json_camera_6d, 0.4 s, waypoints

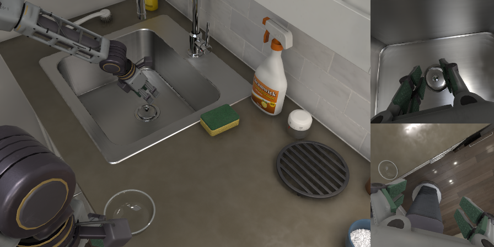R -142 206 507, 0 69 73, -19 72 -67, 112. L -129 -104 1350, 34 38 86, 70 50 -50, 44. Camera 1737, 0 -69 -73
{"right": {"position": [-0.142, 0.206, 0.507], "rotation": [0.983, 0.134, -0.129, -0.186, 0.715, -0.674], "gripper": 0.112}, "left": {"position": [-0.129, -0.104, 1.350], "rotation": [0.626, -0.774, 0.095, 0.701, 0.505, -0.504], "gripper": 0.044}}

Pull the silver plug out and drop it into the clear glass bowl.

{"right": {"position": [-0.142, 0.206, 0.507], "rotation": [0.983, 0.133, -0.130, -0.186, 0.716, -0.673], "gripper": 0.112}, "left": {"position": [-0.129, -0.109, 1.344], "rotation": [0.638, -0.759, 0.129, 0.701, 0.504, -0.504], "gripper": 0.044}}
